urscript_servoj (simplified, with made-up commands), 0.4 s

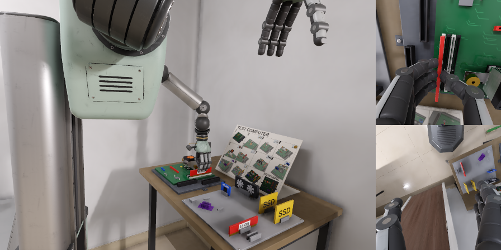R joints 157 32 -116 120 -74 54 83, 385 -143 574, 0 0 -100, 0 100 0, 126, tips 0 -75 145, 23 74 147, 0 74 147, -23 74 147. L joints 65 76 -101 90 -52 -2 33, 404 503 61, 2 -8 -100, -34 94 -8, 1, tips 0 11 145, 23 -8 147, 0 -8 146, -23 -8 147. Torso joints 905. Base. Camera 91 -561 482, 21 96 -18, 98 -20 5
right: servoj([2.7383, 0.5508, -2.0204, 2.0891, -1.2944, 0.9455, 1.4436])
right: rq_move(0)
right: set_thumb([0.000, -0.075, 0.145])
right: set_index([0.023, 0.074, 0.147])
right: set_middle([0.000, 0.074, 0.147])
right: set_ring([-0.023, 0.074, 0.147])
left: servoj([1.1331, 1.3232, -1.7665, 1.5695, -0.9132, -0.0325, 0.5717])
left: rq_move(253)
left: set_thumb([0.000, 0.011, 0.145])
left: set_index([0.023, -0.008, 0.147])
left: set_middle([0.000, -0.008, 0.146])
left: set_ring([-0.023, -0.008, 0.147])
set_torso([0.905])
set_base([0.000, 0.000, 0.0000])

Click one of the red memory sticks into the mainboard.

right: servoj([2.7364, 0.5462, -2.0204, 2.0849, -1.2940, 0.9460, 1.4433])
left: servoj([1.1175, 1.3128, -1.7711, 1.5499, -0.8945, -0.0265, 0.5636])
left: rq_move(254)
left: set_thumb([0.000, -0.028, 0.115])
left: set_index([0.023, 0.017, 0.133])
left: set_middle([0.000, 0.014, 0.134])
left: set_ring([-0.023, 0.017, 0.133])
set_base([0.000, 0.000, -0.0001])
